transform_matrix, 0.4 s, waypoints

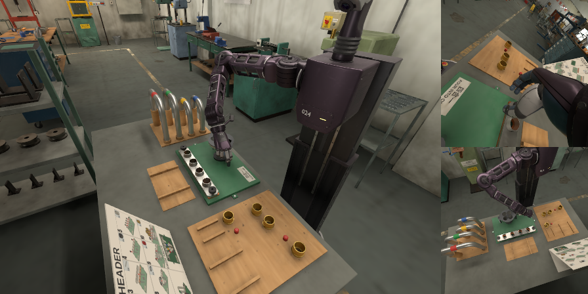R 306 -246 164, -7 -1 -100, 36 93 -3, 32, tips 13 17 104, 20 62 105, 6 62 105, -8 34 55, -18 33 50. Base. Camera 785 266 741, -53 -60 -60, -76 65 1
matrix: -0.929 0.362 -0.074 0.306 0.363 0.932 -0.008 -0.246 0.067 -0.034 -0.997 0.164; gripper: 0.032; thumb: 0.013 0.017 0.104; index: 0.020 0.062 0.105; middle: 0.006 0.062 0.105; ring: -0.008 0.034 0.055; little: -0.018 0.033 0.050
base: 0.000 0.000 0.000

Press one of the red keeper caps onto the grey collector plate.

matrix: -0.996 -0.084 -0.043 0.377 -0.084 0.996 -0.014 -0.134 0.044 -0.011 -0.999 0.127; index: 0.020 0.061 0.105
